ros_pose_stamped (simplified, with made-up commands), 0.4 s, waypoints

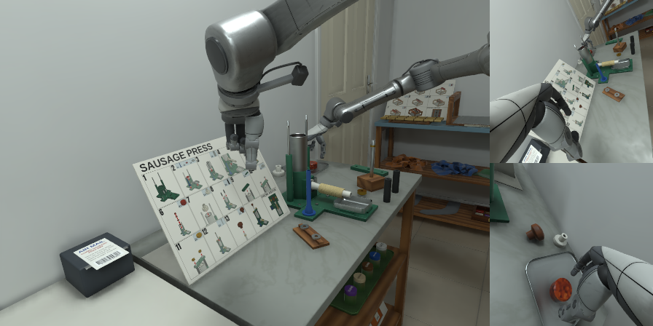R 756 -304 798, 1 -9 -100, 85 53 -3, 42, tips 12 11 134, 16 90 135, 7 47 80, -11 43 71. L 471 466 1023, 0 0 -100, -71 70 0, 20, tips 16 -25 122, 17 -76 123, 7 -47 80, -11 -43 71. Base. Camera 108 899 1202, 63 -72 -30, -77 -64 -7
right_pose: {position: {x: 0.7556, y: -0.3044, z: 0.7977}, orientation: {x: 0.485, y: 0.873, z: -0.034, w: 0.026}}
right_gripper: {position: 0.0416}
right_thumb: {thumb_x: 0.0121, thumb_y: 0.0108, thumb_z: 0.1340}
right_index: {index_x: 0.0163, index_y: 0.0904, index_z: 0.1355}
right_middle: {middle_x: 0.0066, middle_y: 0.0469, middle_z: 0.0799}
right_ring: {ring_x: -0.0108, ring_y: 0.0432, ring_z: 0.0713}
left_pose: {position: {x: 0.4707, y: 0.4662, z: 1.0229}, orientation: {x: -0.385, y: 0.923, z: 0.000, w: 0.001}}
left_gripper: {position: 0.0196}
left_thumb: {thumb_x: 0.0156, thumb_y: -0.0254, thumb_z: 0.1217}
left_index: {index_x: 0.0173, index_y: -0.0759, index_z: 0.1234}
left_middle: {middle_x: 0.0067, middle_y: -0.0466, middle_z: 0.0800}
left_ring: {ring_x: -0.0107, ring_y: -0.0432, ring_z: 0.0714}
base: {forward: 0.0000, left: 0.0000, turn_left: 0.000}

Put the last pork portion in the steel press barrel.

right_pose: {position: {x: 0.7559, y: -0.3060, z: 0.7973}, orientation: {x: 0.455, y: 0.890, z: -0.004, w: -0.001}}
right_gripper: {position: 0.0415}
right_thumb: {thumb_x: 0.0122, thumb_y: 0.0109, thumb_z: 0.1341}
right_index: {index_x: 0.0163, index_y: 0.0905, index_z: 0.1355}
right_middle: {middle_x: 0.0066, middle_y: 0.0469, middle_z: 0.0800}
right_ring: {ring_x: -0.0108, ring_y: 0.0432, ring_z: 0.0714}
left_pose: {position: {x: 0.4707, y: 0.4665, z: 1.0227}, orientation: {x: -0.385, y: 0.923, z: 0.000, w: 0.001}}
left_gripper: {position: 0.0193}
left_middle: {middle_x: 0.0067, middle_y: -0.0466, middle_z: 0.0801}
left_ring: {ring_x: -0.0106, ring_y: -0.0432, ring_z: 0.0715}
base: {forward: 0.0000, left: 0.0001, turn_left: 0.000}
